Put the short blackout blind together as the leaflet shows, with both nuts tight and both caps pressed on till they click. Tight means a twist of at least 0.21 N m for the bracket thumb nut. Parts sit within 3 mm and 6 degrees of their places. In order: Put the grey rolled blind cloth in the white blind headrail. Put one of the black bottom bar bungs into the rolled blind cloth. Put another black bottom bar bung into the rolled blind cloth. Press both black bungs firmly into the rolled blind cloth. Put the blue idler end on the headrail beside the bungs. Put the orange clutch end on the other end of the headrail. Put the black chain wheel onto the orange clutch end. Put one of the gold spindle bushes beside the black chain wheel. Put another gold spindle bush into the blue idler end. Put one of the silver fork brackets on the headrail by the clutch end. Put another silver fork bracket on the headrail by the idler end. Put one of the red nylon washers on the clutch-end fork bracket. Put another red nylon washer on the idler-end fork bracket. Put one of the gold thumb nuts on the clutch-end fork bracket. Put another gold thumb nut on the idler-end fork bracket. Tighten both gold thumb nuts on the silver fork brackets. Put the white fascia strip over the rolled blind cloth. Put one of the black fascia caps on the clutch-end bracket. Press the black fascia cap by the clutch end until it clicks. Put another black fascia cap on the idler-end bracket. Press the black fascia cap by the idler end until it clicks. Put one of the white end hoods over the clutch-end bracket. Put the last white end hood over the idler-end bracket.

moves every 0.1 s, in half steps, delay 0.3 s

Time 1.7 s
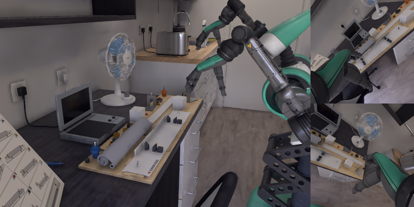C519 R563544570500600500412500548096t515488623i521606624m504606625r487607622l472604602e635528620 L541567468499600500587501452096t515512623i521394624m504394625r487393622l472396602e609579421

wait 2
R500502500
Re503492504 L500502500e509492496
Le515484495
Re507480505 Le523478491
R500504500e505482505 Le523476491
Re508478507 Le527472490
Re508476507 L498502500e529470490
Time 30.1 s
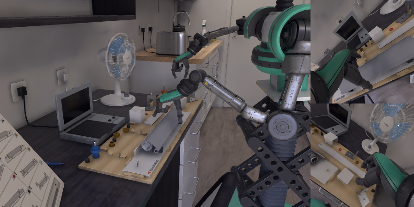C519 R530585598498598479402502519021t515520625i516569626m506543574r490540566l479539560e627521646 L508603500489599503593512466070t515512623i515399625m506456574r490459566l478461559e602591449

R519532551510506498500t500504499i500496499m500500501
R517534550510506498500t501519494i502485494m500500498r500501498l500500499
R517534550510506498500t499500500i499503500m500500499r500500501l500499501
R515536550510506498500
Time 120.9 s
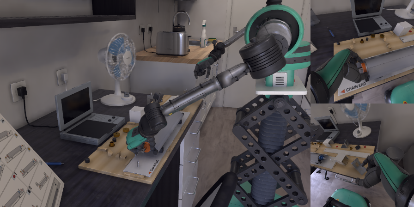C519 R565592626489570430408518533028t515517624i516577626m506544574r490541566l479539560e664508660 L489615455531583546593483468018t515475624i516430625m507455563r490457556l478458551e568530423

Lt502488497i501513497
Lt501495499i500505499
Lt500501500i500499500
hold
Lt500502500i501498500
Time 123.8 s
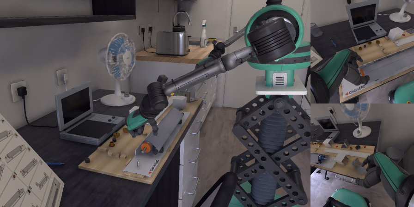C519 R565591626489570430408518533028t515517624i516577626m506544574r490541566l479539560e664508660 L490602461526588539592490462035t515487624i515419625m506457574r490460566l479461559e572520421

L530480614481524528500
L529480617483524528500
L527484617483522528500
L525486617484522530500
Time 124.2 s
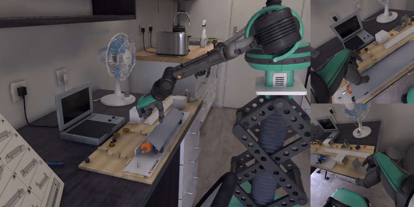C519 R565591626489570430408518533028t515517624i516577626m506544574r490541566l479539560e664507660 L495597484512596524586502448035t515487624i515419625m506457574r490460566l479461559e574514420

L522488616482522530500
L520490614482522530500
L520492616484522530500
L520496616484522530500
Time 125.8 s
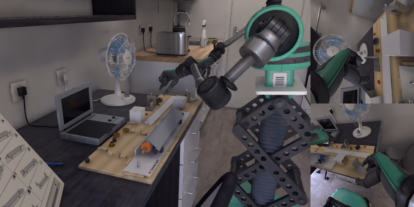C519 R565592626489571430408518533028t515517624i516577626m506544574r490541566l479539560e664507660 L508599580437577494524512404035t515487624i515419625m506457574r490460566l479461559e550570473

L495564591487522525500
L494562577490516519500
L493556563494510511500
L493544544497506505500
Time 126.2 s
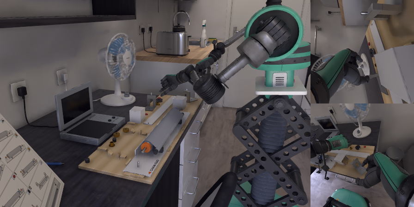C519 R565592626489570430408518533028t515517624i516577626m506544574r490541566l479539560e664507660 L507609602422562497506503400035t515487624i515419625m506457574r490460566l479461559e549572493

L494532528
L496518511
hold
hold
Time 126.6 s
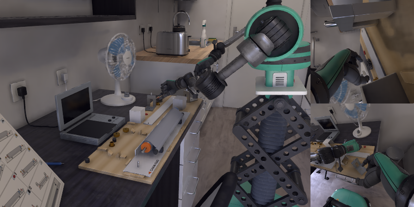C519 R565592626489570430408518533028t515517624i516577626m506544574r490541566l479539560e664507660 L506618615417556499500498400035t515487624i515419625m506457574r490460566l479461559e553572508

hold
hold
hold
hold
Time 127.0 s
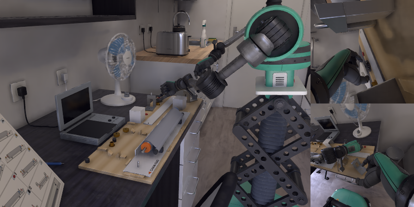C519 R565592626489570430408518533028t515517624i516577626m506544574r490541566l479539560e664508660 L505620615417556500499498400035t515487624i515419625m506457574r490460566l479461559e554572510

L498500498
L496502499
hold
hold
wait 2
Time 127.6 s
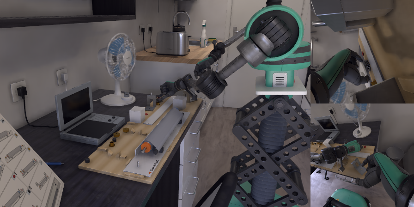C519 R565592626489570430408518533028t515517624i516577626m506544574r490541566l479539560e664508660 L505620615417556499499498400035t515487624i515419625m506457574r490460566l479461559e554572510

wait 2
L501496504502500502500
L499494506
L499504506502498502500
L499514504502498502500
L500516502
L500512500
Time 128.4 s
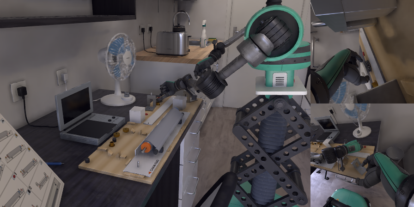C519 R565592626489570430408518533028t515517624i516577626m506544574r490541566l479539560e664508660 L505620616417556500500499400035t515487624i515419625m506457574r490460566l479461559e554572510

L500506498
hold
hold
hold
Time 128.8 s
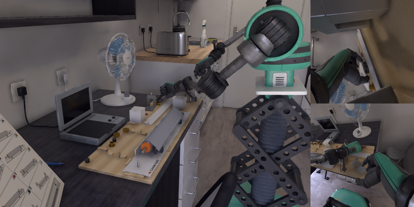C519 R565592626489570430408518533028t515517624i516577626m506544574r490541566l479539560e664508660 L504623617417555500500500400035t515487624i515419625m506457574r490460566l479461559e556573512

Lt500494500i500505500
hold
Li500505500
Lt500496500i500505500
Lt500497500i500505500
Lt500497500i500505500
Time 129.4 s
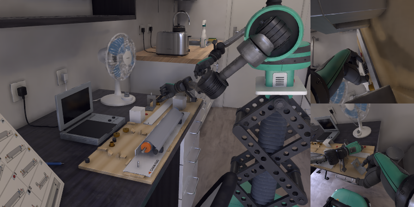C519 R565592626489570430408518533028t515517624i516577626m506544574r490541566l479539560e664508660 L505623616417555500500500400029t515483624i515423625m506457574r490460566l479461559e556573511

Lt500499500i500501500
Lt500492499i501508499m500500499r500500499l500500499
Lt501483496i502516496m500500497r500500497l500500497
Lt502479495i503521495
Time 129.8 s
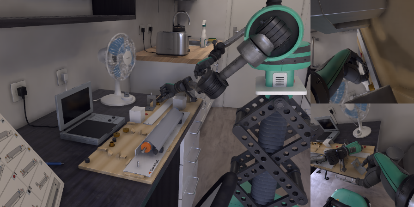C519 R565592626489570430408518533028t515517624i516577626m506544574r490541566l479539560e664508660 L504623616417555500500500400024t515481624i515427626m507457574r490460566l479461559e556573511

L500492500m500500497r500500497
L500478500t502478495i503521494m500500497r500500497l501499498
L498454492i502521494m500500497l501499498e480488482
L496430480m500500497r500500497l500499498e468482466
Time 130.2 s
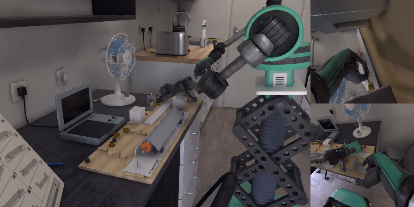C519 R565592626489570430408518533028t515517624i516577626m506544574r490541566l479539560e664508660 L504623616417555500500500400021t515479624i516429625m507457571r490460563l479461557e556573511

L493416458e462482447
L490414435501498496500m500500497r500499497l500500498e462484426
L486424415506494491500e467486413
L482434404511488483500m500500497r500499498l500499498
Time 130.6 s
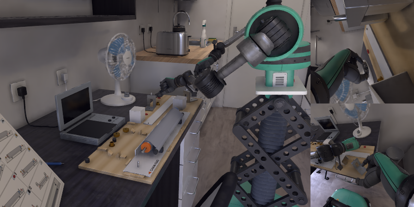C519 R565592626489570430408518533028t515517624i516577626m506544574r490541566l479539560e664508660 L504612614417555500500500400021t515479624i515429625m507457567r490460560l479459554e552571508

L480446396513482477500
L479452392513480475500m500499498r500499498l500499498
L478460388515478474500
L480466386515478472500e503476399
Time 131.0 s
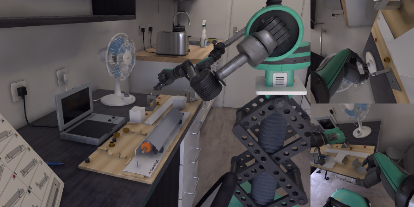C519 R565592626489570430408518533028t515517624i516577626m506544574r490541566l479539560e664508660 L502597596422562499506506400021t515479624i515429625m507457564r490459558l478459552e546568491

L480470384517478472500e507468398
L477474382517478472500
L479478382515480472500
L479480382515480472500
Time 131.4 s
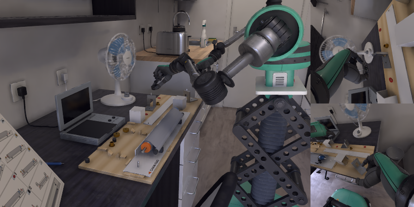C519 R565592626489570430408518533028t515517624i516577626m506544574r490541566l479539560e664508660 L498590573435576496521514403022t515479624i515429625m507456563r490458556l478458551e546565471

L479484382515478472500
L477488382517478472500
L477490380517480472500
L479490380515480472500
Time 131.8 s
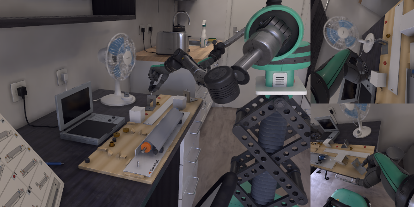C519 R565592626489570430408518533028t515517624i516577626m506544574r490541566l479539560e664508660 L495586549451587497538518409022t515479624i515429625m507456563r490458556l478458551e550557450

L481492381515480472500
L482496383515480472500
L481500381517480472500
L481502381517480472500
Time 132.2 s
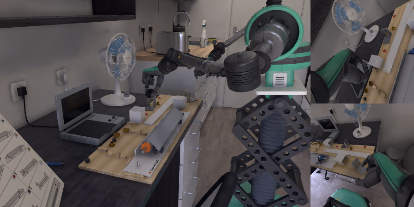C519 R565592626489570430408518533028t515517624i516577626m506544574r490541566l479539560e664508660 L491585525469595502554519418022t515479624i515429625m507456563r490458556l478458551e559542432

L481504381517480472500
L482506383517480472500
L483510383517480472500
L484512385517482474500
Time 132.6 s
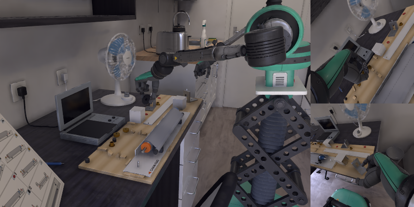C519 R565592626489570430408518533028t515517624i516577626m506544574r490541566l479539560e664508660 L488585501487599510568516429022t515479624i515429625m507456563r490458556l478458551e569523422

L484516385517482474500
L484522387517480472500
L486530386517480472500
L487540390517482472500
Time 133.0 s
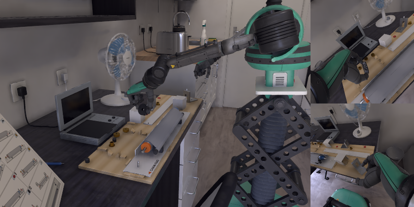C519 R565592626489570430408518533028t515517624i516577626m506544574r490541566l479539560e664508660 L485588476504598521580510441022t515479624i515429625m507456563r490458556l478458551e574514420

L491552398515482472500
L495566409515480472500
L500576434513480475500
L506580468512484479500
